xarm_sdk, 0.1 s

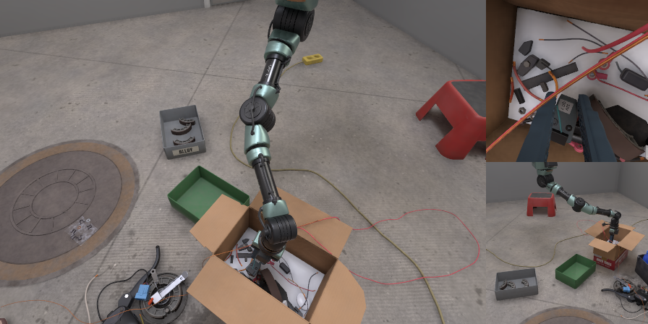R 326 446 165, 11 -12 -99, -66 73 -17, 24. Camera 471 693 967, -22 -59 -77, -94 35 0
arm.set_servo_cartesian([326.1, 445.7, 164.9, -170.5, 0.0, -138.1])
arm.set_gripper_position(255)

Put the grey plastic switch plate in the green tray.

arm.set_servo_cartesian([325.4, 448.2, 171.8, -170.5, 0.0, -138.1])
arm.set_gripper_position(173)
